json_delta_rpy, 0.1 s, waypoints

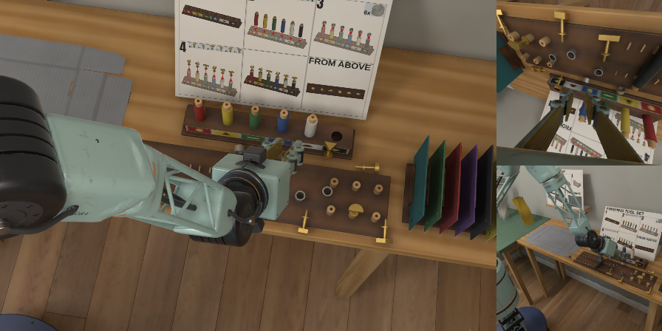R 692 -580 84, 69 -14 -71, -5 97 -24, 29. Base. Camera 216 -661 1278, 33 11 -94, 31 -95 0

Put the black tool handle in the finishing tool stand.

{"arm": {"position": {"x": -11.6, "y": 19.4, "z": -1.0}, "rotation": {"roll": -6.5, "pitch": 15.2, "yaw": -2.9}}, "base": {"forward": 0.1, "left": -0.6, "turn_left": 0.0}}
